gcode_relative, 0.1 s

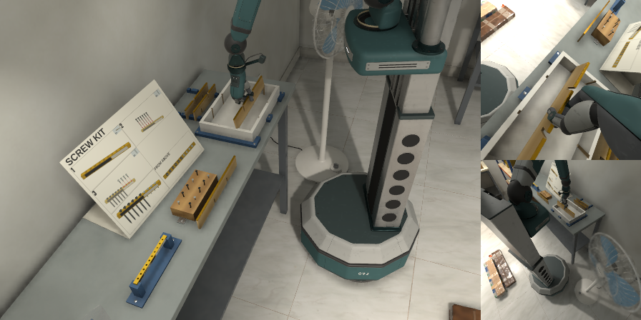R 495 23 932, -23 -54 -81, 36 73 -59, 0, tips 39 53 114, 19 41 116, 6 39 94. Base. Camera 350 1278 1837, 11 -71 -70, -99 -7 -8

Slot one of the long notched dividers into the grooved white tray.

G91 G1 X-0.2 Y0.0 Z-0.6
